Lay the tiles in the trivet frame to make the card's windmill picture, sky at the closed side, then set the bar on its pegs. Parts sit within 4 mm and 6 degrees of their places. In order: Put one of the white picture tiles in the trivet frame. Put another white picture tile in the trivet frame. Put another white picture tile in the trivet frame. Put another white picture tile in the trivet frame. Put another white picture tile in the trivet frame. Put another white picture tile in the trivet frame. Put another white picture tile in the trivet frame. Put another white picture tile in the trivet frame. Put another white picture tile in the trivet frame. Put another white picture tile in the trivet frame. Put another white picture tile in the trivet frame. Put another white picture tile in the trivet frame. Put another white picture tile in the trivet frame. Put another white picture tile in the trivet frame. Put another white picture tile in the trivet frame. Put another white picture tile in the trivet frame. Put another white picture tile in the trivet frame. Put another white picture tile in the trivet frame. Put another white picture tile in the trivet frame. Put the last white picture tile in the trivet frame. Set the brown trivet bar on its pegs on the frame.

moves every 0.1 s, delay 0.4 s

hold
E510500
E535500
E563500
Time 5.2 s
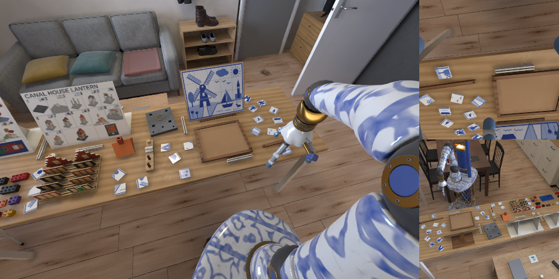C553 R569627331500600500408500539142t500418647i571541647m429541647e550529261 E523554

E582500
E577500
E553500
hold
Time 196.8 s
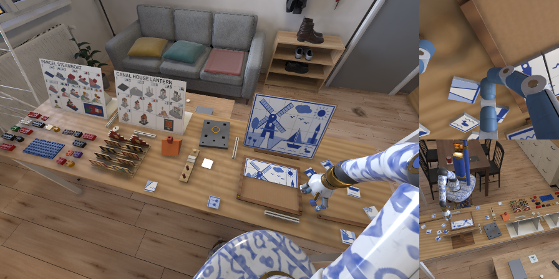C553 R609681310497600508464492593040t500429647i507502646m494502646e583549272 E545554

R531505454498469497500
R525508461498477497500
R517511475499486498500
R510512486499493499500
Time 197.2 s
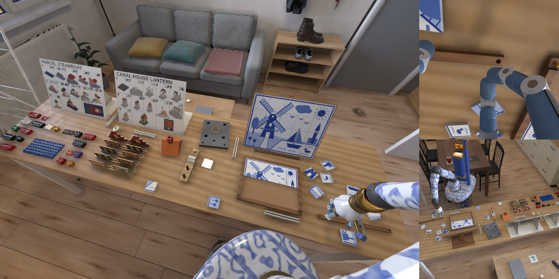C553 R625681288498600502416498554040t500429647i506502646m494502646e595548258 E545554

R504509494
hold
hold
hold
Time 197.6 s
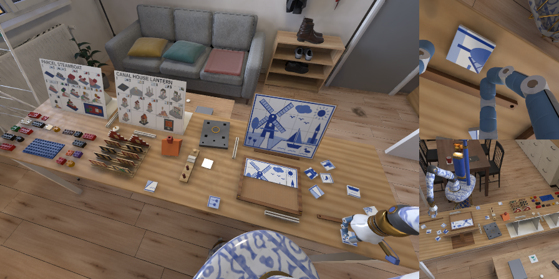C553 R634685274501600500404501526040t500429647i506502646m494502646e602550248 E545554

R496505501
R493511502
R494513502
R498511500
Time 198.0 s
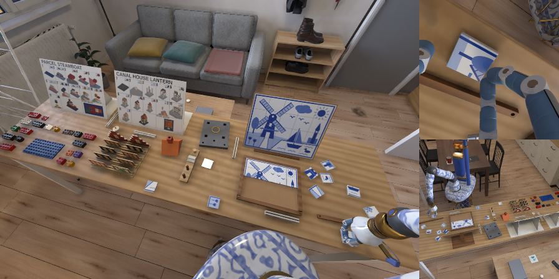C553 R635686273501600500403501525040t500429647i506502646m494502646e604552248 E545554

R500507499
R501504500
R500502501
hold
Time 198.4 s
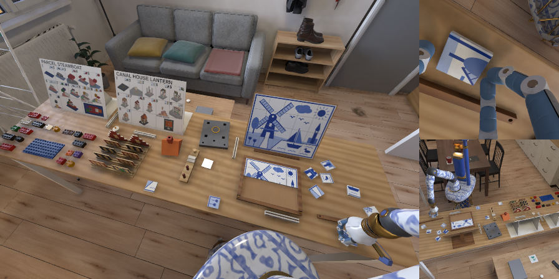C553 R632691273501600499403501526040t500429647i506502646m494502646e605554251 E545554

hold
hold
Rt500507501
hold
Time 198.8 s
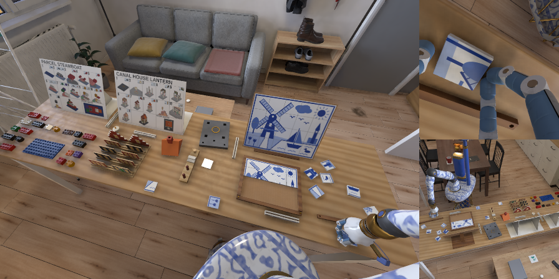C553 R633692273501600500403501526040t500429647i506502646m494502646e606555252 E545554

Rt500507501
Rt500507501
Rt500507501
Rt500507501
Rt500507501
Rt500507501
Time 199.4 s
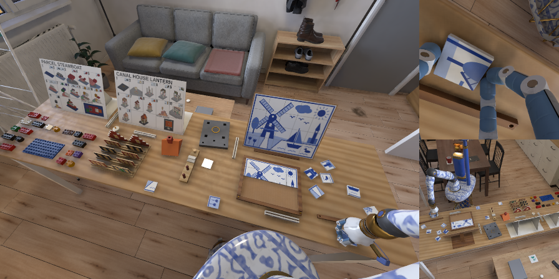C553 R633692273501600500403501526035t500436648i506502646m494502646e606555252 E545554

Rt500506500
Ri496498498
hold
hold
R496490502500501500500
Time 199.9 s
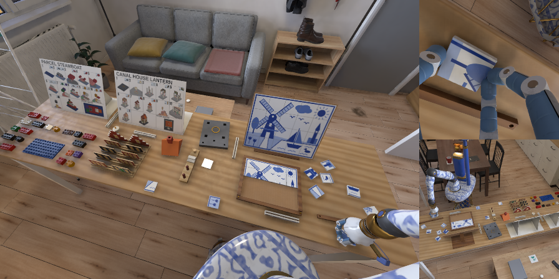C553 R633692273501600500403501526033t500441649i506503646m494503646e606555252 E545554

R489480507500503500500
R474475516501510500500m504498498
R459478525501518500500e463479518
R448484532500525500500
R444491536500529501500
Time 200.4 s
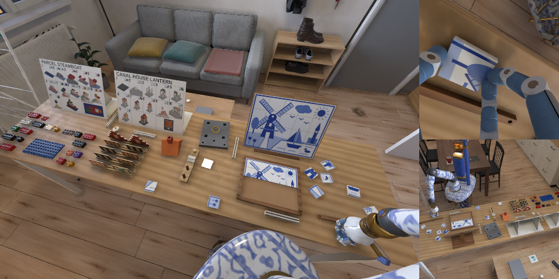C553 R630688275501600500404501527033t500441648i506504646m494504646e603552252 E545554

R443495536500532501500
R442498536500534501500
R441499536501536501500
R442500536501536501500
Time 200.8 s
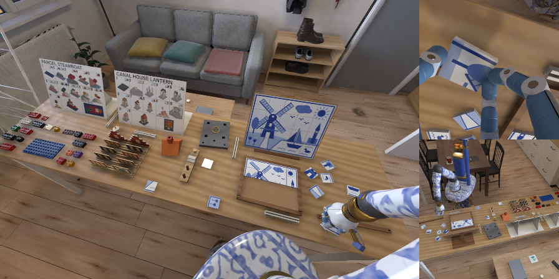C553 R611681287502600500419501558033t500441648i506504646m494504646e586545262 E545554

R442500536500536501500
R441500536500535500500
R441501536501533500500
R443502535501530501500e452510514
